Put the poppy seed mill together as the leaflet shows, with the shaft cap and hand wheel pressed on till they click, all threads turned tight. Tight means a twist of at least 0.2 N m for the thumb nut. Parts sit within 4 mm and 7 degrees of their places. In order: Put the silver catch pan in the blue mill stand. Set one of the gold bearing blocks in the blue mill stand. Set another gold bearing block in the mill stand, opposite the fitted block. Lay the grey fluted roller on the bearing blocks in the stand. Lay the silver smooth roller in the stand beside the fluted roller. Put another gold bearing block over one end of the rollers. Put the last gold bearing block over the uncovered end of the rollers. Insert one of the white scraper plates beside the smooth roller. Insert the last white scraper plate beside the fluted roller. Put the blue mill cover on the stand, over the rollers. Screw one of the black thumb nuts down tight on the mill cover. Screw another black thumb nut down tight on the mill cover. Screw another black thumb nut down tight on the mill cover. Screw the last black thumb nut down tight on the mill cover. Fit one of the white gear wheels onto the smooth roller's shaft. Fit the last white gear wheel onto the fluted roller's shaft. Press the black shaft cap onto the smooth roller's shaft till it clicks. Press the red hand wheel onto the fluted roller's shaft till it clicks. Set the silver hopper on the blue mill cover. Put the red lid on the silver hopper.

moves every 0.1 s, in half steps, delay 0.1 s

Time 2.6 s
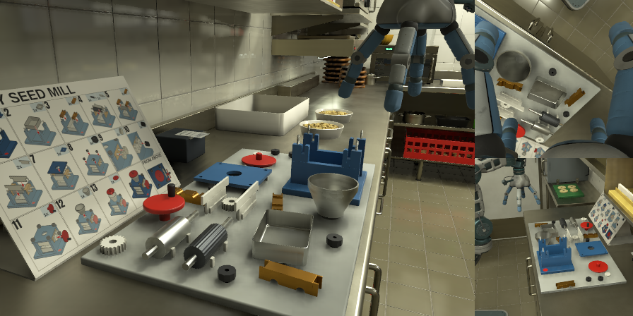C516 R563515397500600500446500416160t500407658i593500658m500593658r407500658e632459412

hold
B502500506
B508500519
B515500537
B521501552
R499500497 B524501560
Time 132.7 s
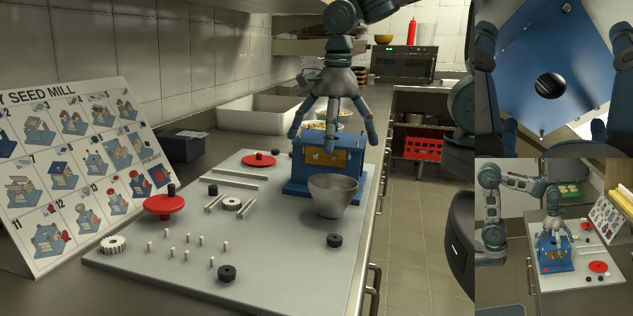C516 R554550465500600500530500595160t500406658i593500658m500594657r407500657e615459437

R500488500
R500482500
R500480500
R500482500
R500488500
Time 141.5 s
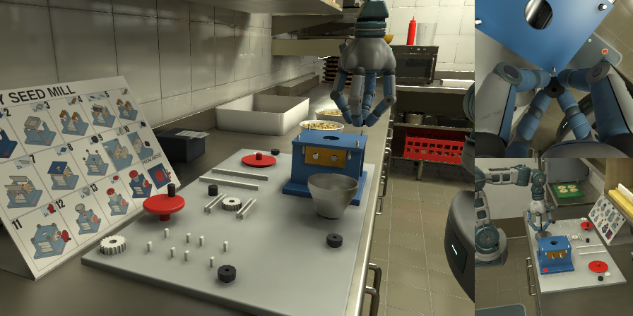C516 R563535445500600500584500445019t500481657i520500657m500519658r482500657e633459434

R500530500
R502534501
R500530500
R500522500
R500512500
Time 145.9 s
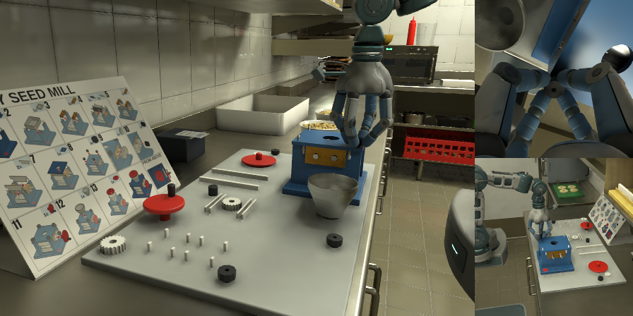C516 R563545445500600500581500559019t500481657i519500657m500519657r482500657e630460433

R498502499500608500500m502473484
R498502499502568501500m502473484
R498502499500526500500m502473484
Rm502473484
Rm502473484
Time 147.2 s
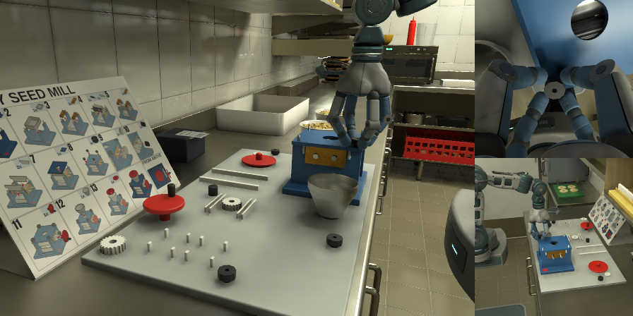C516 R563546445500600500599500511029t500475657i525500657m500523658r477500657e630460433

R500498500500492500500
R500500500500450500500t500499500i501500500r498500500
R500500500500406500500
R500500500500384500500
R500500500500380500500e502502497
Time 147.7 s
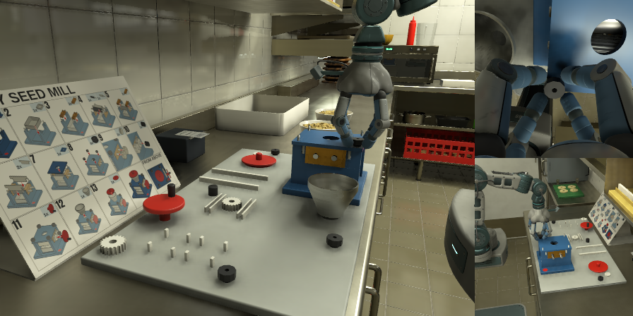C516 R563546445500600500584500554032t500474657i526500657m500526658r474500657e631460433

R500500500500380500500
R502500501500380500500
R499500502500380500500
R500500500500380500500
R500500500500380500500
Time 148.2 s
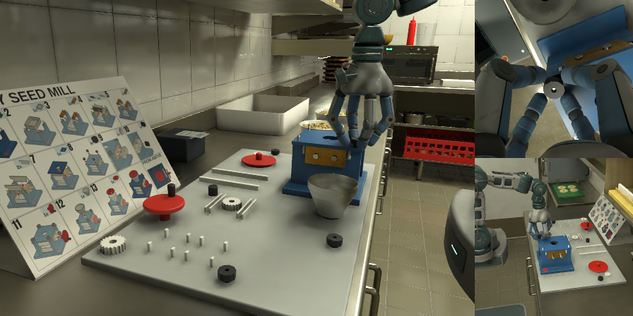C516 R563546445500600500489500599033t500474657i526500657m500526658r474500657e631459433

R500500500500380500500
R499500502500380500500
R500500500500380500500
R498500499500380500500
R500500500501380498500
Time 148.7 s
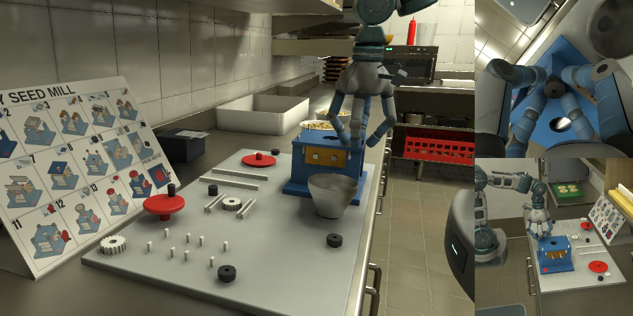C516 R563545445499600499403500524033t500474657i526500657m500526658r474500657e631459434

R500500500501380498500
R500500500500380500500
R498500499500380500500
R500500500502380501500
R500500500502380501500
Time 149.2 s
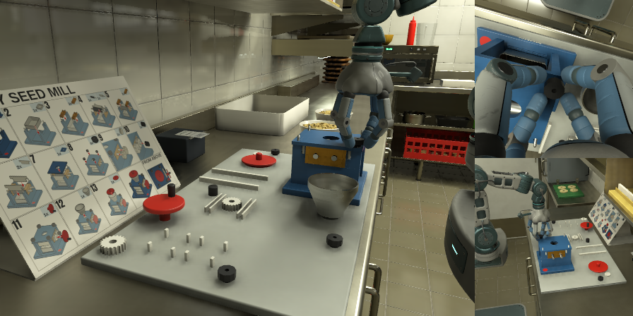C516 R563546445500600500436500423033t500474657i526500657m500526658r474500657e631459435

R500500500500380500500
R500500500501380498500
R498500499500380500500
R500500500500380500500
R500500500502388501500
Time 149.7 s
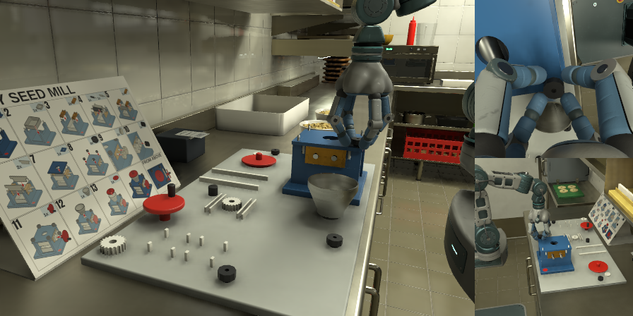C516 R563546445500600499540499408033t500474657i526500657m500526658r474500657e631459435

R500500500502430501500
R501500498500474500500
R500500500
hold
Rt500504500i495500500m500495500r504500500
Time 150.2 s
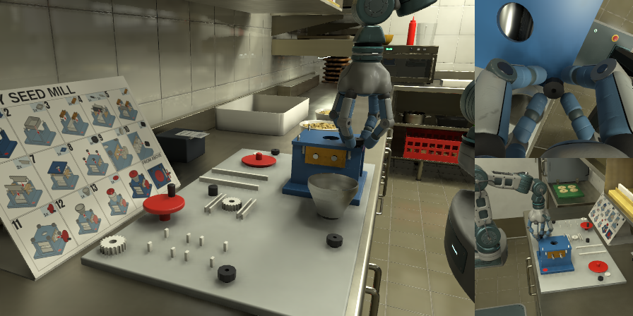C516 R563546445500600500567500426033t500474657i526500657m500526658r474500657e631459435

hold
Rt500504500m500495500r504500500
Rt500504500i495500500m500494500r504500500
Rt500504500i498500500m500499500r504500500
Rt500499500i500500499r505500500
Rt500506497i490500495m500489495r509500496
Rt500512494i480500490m500479489r518500491
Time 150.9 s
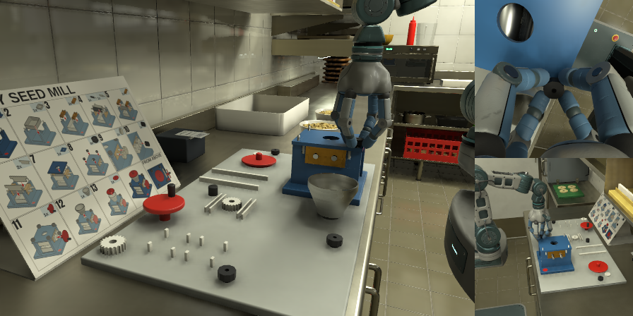C516 R563545445500600500567500425024t500479658i522500658m500522658r479500658e631459435

R500500500500508500500t500513494i480500490m500479489r518500490
R500500500500550500500
R500500500500594500500
R500498500500616500500t500512494i480500490m500479489r518500490
R500498500500620500500t500514493i478500488m500477487r521500488
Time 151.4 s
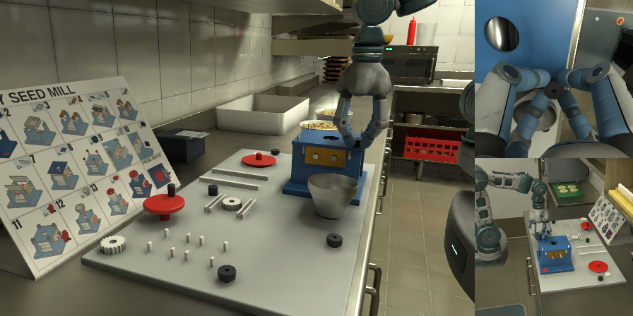C516 R563546445500600500537500407020t500480657i520500657m500520657r481500657e631459435

R500498500500620500500t500515492i475500486m500474485r523500486
R500498500500620500500t500516491i474500485m500473484r524500485
R500498500500620500500
R500498500500620500500
R500498500500622500500
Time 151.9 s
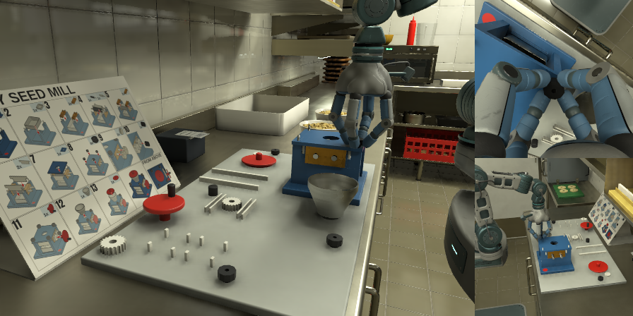C516 R563546445500600500426500433020t500481656i519500657m500519657r481500657e631459435

R500498500500622500500
R500498500498620499500
R500498500498620499500e500502493
R500498500500620500500
R500498500500620500500
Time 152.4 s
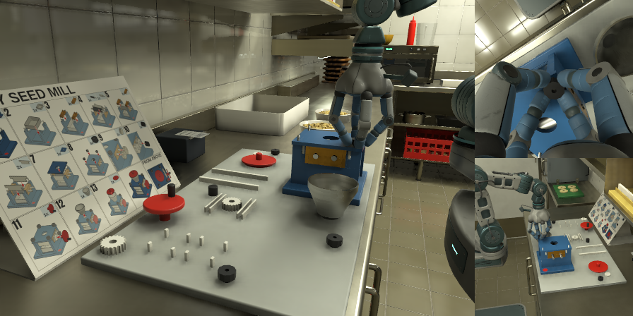C516 R563546445500600500404500527020t500481656i519500657m500519657r481500657e631459434

R500498500500620500500
R500498500500620500500
R500498500500620500500
R500498500500620500500e500492512
R500498500500620500500e498490513
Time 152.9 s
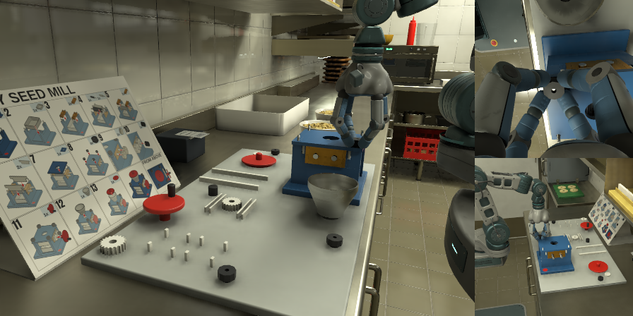C516 R563546445500600500492500600019t500481656i519500657m500519657r481500657e631460434

R500498500499620502500e499496504
R500498500500620500500e501500498
R500498500500620500500e503500499
R500498500500620500500e501500498
R500496500499612502500e502500501
